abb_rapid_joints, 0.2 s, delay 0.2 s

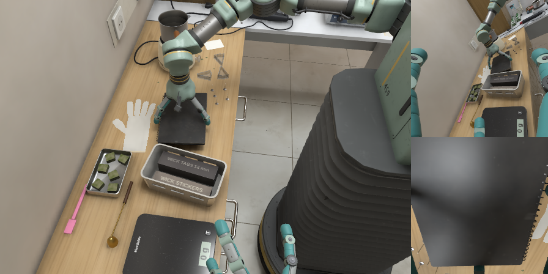R joints 92 14 -124 57 -89 74 -139, 622 -144 41, 0 0 -100, 91 -41 0, 142, tips 0 -97 137, 81 47 139, -76 44 141. L joints 20 98 -39 102 -8 70 134, 415 363 326, 40 -91 -7, -91 -40 -10, 142, tips 0 82 147, 71 -41 147, -71 -41 147. Torso joints 325. Camera 448 533 836, 8 -59 -80, -99 -14 0
T_ROB_R: MoveAbsJ [91.7,13.5,-124.3,57.0,-89.1,74.3,-138.9], vmax, fine, tool0;
T_ROB_R: g_MoveTo 142.1;
T_ROB_R: Set_thumb [0.0,-96.5,136.9];
T_ROB_R: Set_index [81.4,46.9,138.6];
T_ROB_R: Set_middle [-76.4,43.6,141.4];
T_ROB_L: MoveAbsJ [19.5,97.7,-38.6,101.9,-8.2,69.5,133.7], vmax, fine, tool0;
T_ROB_L: g_MoveTo 142.1;
T_ROB_L: Set_thumb [0.0,82.0,146.6];
T_ROB_L: Set_index [71.1,-41.1,146.5];
T_ROB_L: Set_middle [-71.1,-41.1,146.5];
Set_torso [325.3];

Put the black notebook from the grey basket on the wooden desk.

T_ROB_R: MoveAbsJ [91.9,13.5,-124.5,63.0,-90.7,71.6,-118.4], vmax, fine, tool0;
T_ROB_R: Set_thumb [2.5,-72.5,145.9];
T_ROB_R: Set_index [61.5,22.4,147.5];
T_ROB_R: Set_middle [-71.6,38.1,143.9];
T_ROB_L: MoveAbsJ [19.5,97.7,-38.6,102.0,-8.2,69.5,133.6], vmax, fine, tool0;
